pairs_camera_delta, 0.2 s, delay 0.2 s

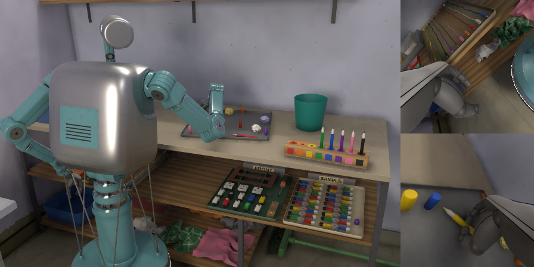R 48 -63 1975, 11 91 40, -35 -34 87, 0, tips 18 35 105, 20 56 108, 7 44 69. L -637 308 1893, -6 99 15, -40 11 -91, 46, tips 15 -16 124, 21 -77 125, 4 -77 125. Base. Camera 1456, -4 -92 -38

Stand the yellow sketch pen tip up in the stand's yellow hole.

R: position x=+3 y=-13 z=-17 rotation rx=-0.4 ry=+1.3 rz=+2.1 thumb thumb_x=+2 thumb_y=+13 thumb_z=-6 index index_x=+2 index_y=-14 index_z=-8 middle middle_x=+0 middle_y=+0 middle_z=-4 | L: position x=+0 y=+0 z=+0 grip=+1 thumb thumb_x=+0 thumb_y=+0 thumb_z=+0 index index_x=+0 index_y=+0 index_z=+0 middle middle_x=+0 middle_y=+0 middle_z=+0 | base forward=+0 left=+0 turn_left=+0.0
